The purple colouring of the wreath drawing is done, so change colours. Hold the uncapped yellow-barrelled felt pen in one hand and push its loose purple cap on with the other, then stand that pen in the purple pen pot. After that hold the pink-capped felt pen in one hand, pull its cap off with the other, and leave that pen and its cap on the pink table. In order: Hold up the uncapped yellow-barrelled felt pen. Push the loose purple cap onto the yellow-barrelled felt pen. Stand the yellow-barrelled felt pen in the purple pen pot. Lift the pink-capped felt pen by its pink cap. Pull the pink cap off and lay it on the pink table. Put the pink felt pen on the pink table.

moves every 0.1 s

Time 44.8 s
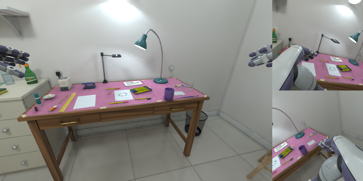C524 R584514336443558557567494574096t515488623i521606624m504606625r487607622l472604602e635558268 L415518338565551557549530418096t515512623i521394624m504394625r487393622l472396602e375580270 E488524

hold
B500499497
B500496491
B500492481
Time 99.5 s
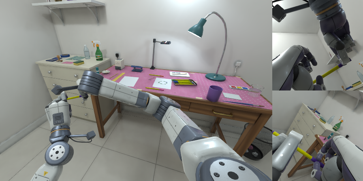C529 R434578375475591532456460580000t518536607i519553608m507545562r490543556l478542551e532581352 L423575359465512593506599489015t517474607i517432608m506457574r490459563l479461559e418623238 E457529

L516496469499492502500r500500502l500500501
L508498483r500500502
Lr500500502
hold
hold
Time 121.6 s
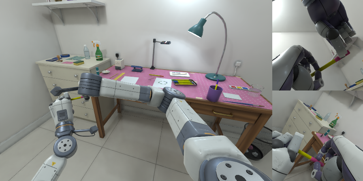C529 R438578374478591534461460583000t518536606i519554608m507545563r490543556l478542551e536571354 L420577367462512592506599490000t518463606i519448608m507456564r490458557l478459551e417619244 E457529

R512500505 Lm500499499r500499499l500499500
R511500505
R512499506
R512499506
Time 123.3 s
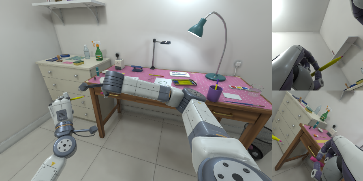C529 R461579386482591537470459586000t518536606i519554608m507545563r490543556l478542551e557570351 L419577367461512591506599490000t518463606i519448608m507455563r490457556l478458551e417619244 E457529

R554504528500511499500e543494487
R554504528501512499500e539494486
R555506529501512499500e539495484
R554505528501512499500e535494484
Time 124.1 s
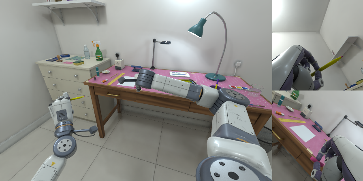C529 R505583408497591542496458591000t518536606i519554608m507545563r490543556l478542551e586565339 L419577367461512591506599490000t518463606i519448608m507455563r490457556l478458551e417619244 E457529

R554504528501512499500
R554505529501512499500 Lt502479487i505521482
R554506529500511500500
R554507530499511500500
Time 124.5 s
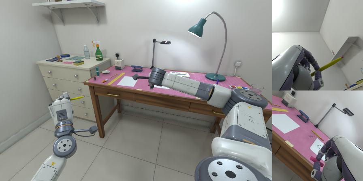C529 R526585419504591542510458590000t518536606i519554608m507545563r490543556l478542551e593562333 L419577367461512591506599490000t518463606i519448608m507455563r490457556l478458551e417619244 E457529

R553508530498511500500
R552510532497511500500
R549512534495510500500t500512494i504484486
R542517535490508502500
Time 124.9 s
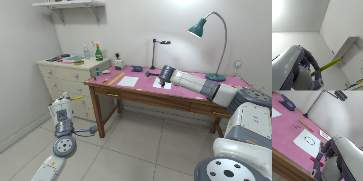C529 R547589432509593537523462590000t518536606i519554608m507545563r490543556l478542551e595562332 L419577367461512591506599490000t518463606i519448608m507455563r490457556l478458551e417619244 E457529

R533522536486506503500
R521526535482503505500
R514529533481501506500e463510527
R508530528482500506500
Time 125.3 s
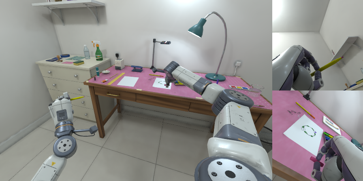C529 R557599444505599514530485594000t518536606i519554608m507545563r490543556l478542551e585566340 L419577367461512591507599490000t518463606i519448608m507455563r490457556l478458551e417619244 E457529

R506529523486500504500
R502528513491499502500
R499523505
R499515500500500500500
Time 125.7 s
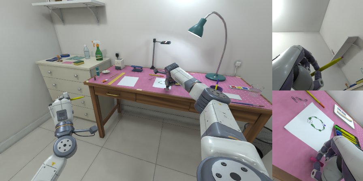C529 R559609450501600500530500595000t518536606i519554608m507545563r490543556l478542551e573569346 L419577367461512591507599490000t518463606i519448608m507455563r490457556l478458551e417619243 E457529

R499508500
hold
hold
R499500500
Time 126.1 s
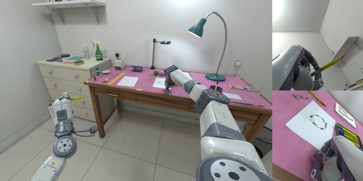C529 R559612450501600501530499595000t518536606i519554608m507545563r490543556l478542551e573569346 L419577367461512591506599490000t518463606i519448608m507455563r490457556l478458551e417619244 E457529

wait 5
R499500500
hold
Rt499512495
hold
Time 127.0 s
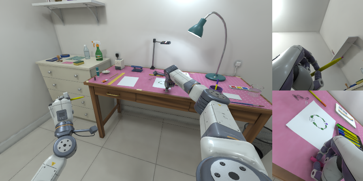C529 R559612450501600501530499595000t518536606i519554608m507545563r490543556l478542551e573569346 L419577367461512591506599490000t518463606i519448608m507455563r490457556l478458551e417619244 E457529

hold
Rt500506498i502491494
Rt501500500i500499500
Rt500498500i500502500
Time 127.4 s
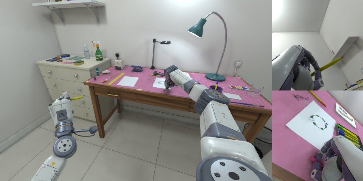C529 R558612450501600501530499595000t518535607i519554608m507545563r490543556l478542551e573569346 L419577367461512591506599490000t518463606i519448608m507455563r490457556l478458551e417619244 E457529

Rt500496500i500504500
Rt500492499i499512499m500499503r500499502l500499501
Rt500492502m500499506r500497503l500500503
Rt500497500i499507500r500498506l500499504
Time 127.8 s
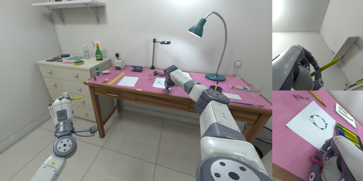C529 R558612450501600501530499595009t518529606i518562608m507545564r490542557l478541552e573569346 L419577367461512591506599490000t518463606i519448608m507455563r490457556l478458551e417619244 E457529

Rt499500500m499500506r500499504
Rm499500505r500500503l501497504
Rm500499505r500500502l501498503
Rr500500502l501499503
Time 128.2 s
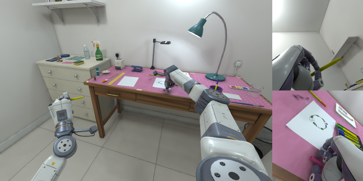C529 R559612450501600501530499595012t517528607i518566608m506544573r490540562l478539557e573569346 L419577367461512591506599490000t518463606i519448608m507455563r490457556l478458551e417619244 E457529

Rr500500502
Rr500500502l500500502
R500498500r500500502 L499500498
R500487500 L493499488498498498500
R500474498 L485497477497496497500t502480488i505521481
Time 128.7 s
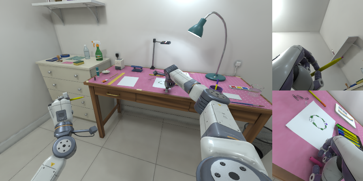C529 R559611450501600501530499595011t517528607i518566608m507543574r490540566l478539560e573569346 L419577365461513591507599489000t518463606i519448608m507455563r490457556l478458551e416619242 E457529

R496463487505500499500 L478496464495494496500e489512475
R492460475510500497500 L474495458494493496500e484510471
R489464463515500495500 L471494453493492495500e481508469
R487470456517500494500 L470494451493491495500e480506468
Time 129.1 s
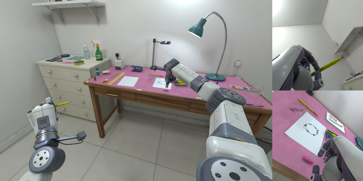C529 R556596442504599513530487594011t517528607i518566608m507543574r490540566l478539560e585565340 L409575350454522586514597482000t518463606i519448608m507455563r490457556l478458551e411624232 E457529

R483476452518499494500 L469495451493491495500e480503469
R479477451518498495500 L469495450493491494500e480500469
R474478453517496497500 L468494450493491494500e480498469
R468480455516493498500 L468494450493491494500e480496469
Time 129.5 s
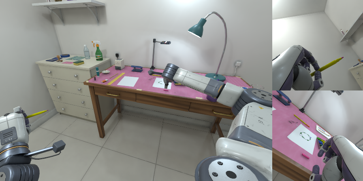C529 R549586425510592537526462589011t517528607i518566608m507543574r490540566l478539560e599559328 L396574330446534577524594476000t518463606i519448608m507455563r490457556l478458551e403624219 E457529

R463482458515490498500 L468495451493491495500e481494469
R459483461513488499500 L468494451493491495500e481492469
R457483464511487499500 L468494450493491495500e481490469
R455484466511487500500 L468494450493491494500e481489469
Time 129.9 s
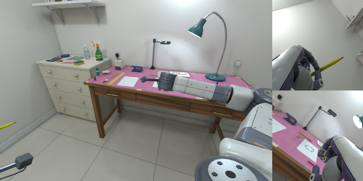C529 R533579410505583555512445583011t517528607i518566608m507543574r490540566l478539560e602557324 L383572310441544567534589471000t518463606i519448608m507455563r490457556l478458551e395621207 E457529

R455484467511487500500 L469495451493491494500e483487469
R455485467510486500500 L469494452493491494500e484485467
R455484467510486500500 L468494451492491495500e485483465
R456485467510486500500 L468495451492491495500e486482464
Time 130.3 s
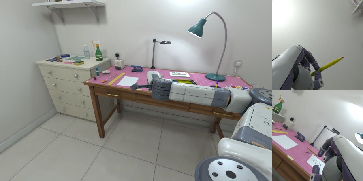C529 R515572397495574566498433575011t517528607i518566608m507543574r490540566l478539560e600559327 L371570290437555555544583467000t518463606i519448608m507455563r490457556l478458551e389616193 E457529

R459486470509487500500 L471495455493492495500e488482466
R464488474508488500500 L474495460494492495500e489483468
R472490480507491500500 L480496469496494496500
R479493485505494500500 L485498477497495497500
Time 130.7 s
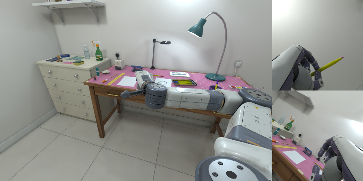C529 R500567387483566573487425565011t517528607i518566608m507543574r490540566l478539560e595561332 L360569273436563544553578465000t518463606i519448608m507455563r490457556l478458551e385609180 E457529

R488497492503496500500 L492499487
R495499497501498500500 L496499494
L500499499499500500500
hold
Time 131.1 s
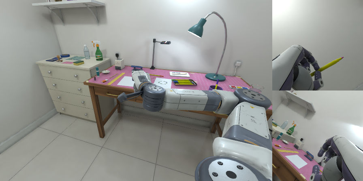C529 R497565385481564574484423562011t517528607i518566608m507543574r490540566l478539560e594562333 L358568270436565542554576465000t518463606i519448608m507455563r490457556l478458551e384607178 E457529

hold
hold
B500500496
B501500490
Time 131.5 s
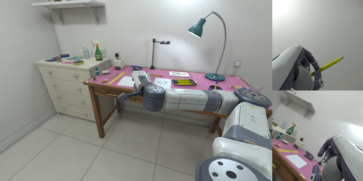C529 R497565385481564574484424563011t517528607i518566608m507543574r490540566l478539560e594562333 L358568270436565541554576465000t518463606i519448608m507455563r490457556l478458551e384607178 E457529

B501501483
B501501476
B502501470
L500500500 B502501464
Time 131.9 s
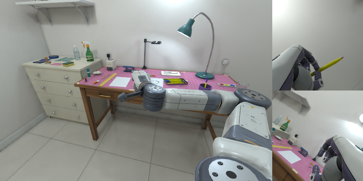C529 R497565385481564574484424563011t517528607i518566608m507543574r490540566l478539560e592562334 L358568270436565541554576465000t518463606i519448608m507455563r490457556l478458551e385607176 E457529

B502502459
B503502453
B504502447
B503503442
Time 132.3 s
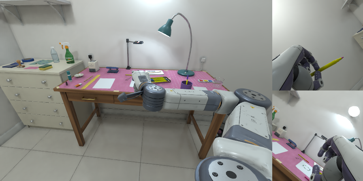C529 R497566385481564574484424563011t517528607i518566608m507543574r490540566l478539560e592562334 L358568270436565541554576465000t518463606i519448608m507455563r490457556l478458551e385607175 E457529

B503503438
B504503434
B505504429
B504505424
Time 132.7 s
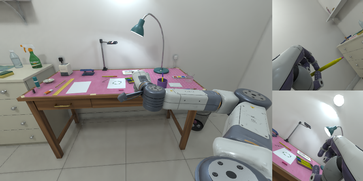C529 R497566385481564574484424563011t517528607i518566608m507543574r490540566l478539560e594562333 L358568270436565541554576465000t518463606i519448608m507455563r490457556l478458551e384607178 E457529

L500500500 B504506421
B504506418
B505507416
B504508414
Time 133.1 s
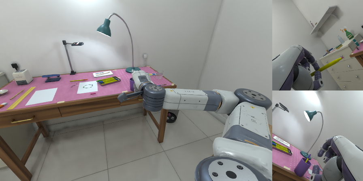C529 R497566385481564574484424563011t517528607i518566608m507543574r490540566l478539560e591562335 L358568270436565541555576465000t518463606i519448608m507455563r490457556l478458551e386607174 E457529

B504508412
B504508410
B503509410
B502509409
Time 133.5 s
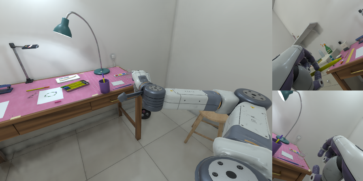C529 R497566384481565574484424563011t517528607i518566608m507543574r490540566l478539560e590562336 L358569270436565541555576465000t518463606i519448608m507455563r490457556l478458551e386607174 E457529

B501509409
B501509410
Lt503480489i506521480 B501509410
B500508413
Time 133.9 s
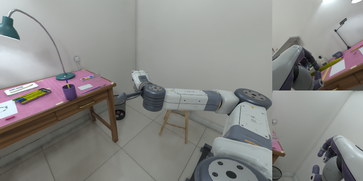C529 R497566385481564574484424563011t517528607i518566608m507543574r490540566l478539560e590562336 L358569270436565541555576465000t518463606i519448608m507455563r490457556l478458551e386607174 E457529

B499508414
B499508419
B499507421
B498506424
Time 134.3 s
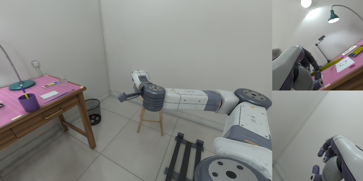C529 R497565385481564574484424563011t517528607i518566608m507543574r490540566l478539560e591562335 L358569270436565541555576465000t518463606i519448608m507455563r490457556l478458551e386607175 E457529

B498506427
B498506431
B498505435
B498504441
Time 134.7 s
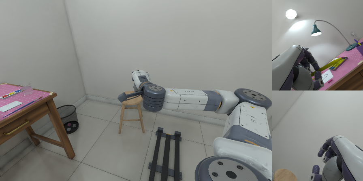C529 R497565385481564574484424563011t517528607i518566608m507543574r490540566l478539560e591562335 L358568270436565541555576465000t518463606i519448608m507455563r490457556l478458551e385607176 E457529

B498504445
B498503451
B498502456
B498502462
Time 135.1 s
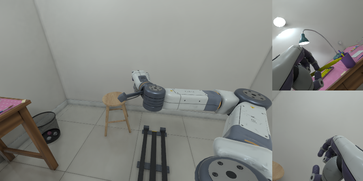C529 R497565385481564574484424563011t517528607i518566608m507543574r490540566l478539560e592562334 L358568270436565541554576465000t518463606i519448608m507455563r490457556l478458551e385607176 E457529

B499502468
B499502474
B499501481
B499500487
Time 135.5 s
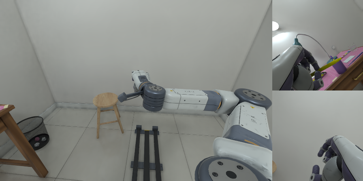C529 R497566385481564574484424563011t517528607i518566608m507543574r490540566l478539560e593562333 L358568270436565541554576465000t518463606i519448608m507455563r490457556l478458551e384607177 E457529

B500500494
hold
hold
hold
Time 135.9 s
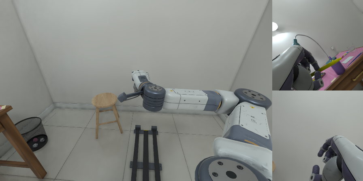C529 R497566385481564574484424563011t517528607i518566608m507543574r490540566l478539560e594562333 L358568270436565541554576465000t518463606i519448608m507455563r490457556l478458551e384607178 E457529

hold
hold
hold
E504500
